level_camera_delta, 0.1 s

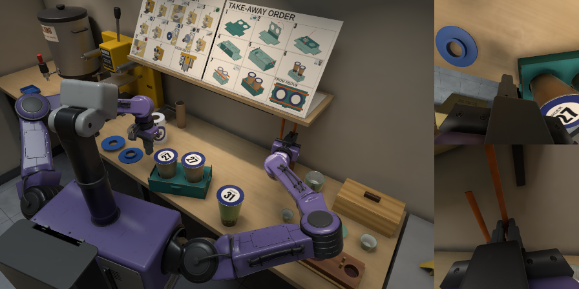R 303 685 921, 45 3 89, 89 1 -45, 11. L -271 764 922, 0 100 -1, 86 0 -50, 0. Base. Camera 867, 1 62 78, 100 -1 0

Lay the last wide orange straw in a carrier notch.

R459495476487508516499 L499500500 B500500500
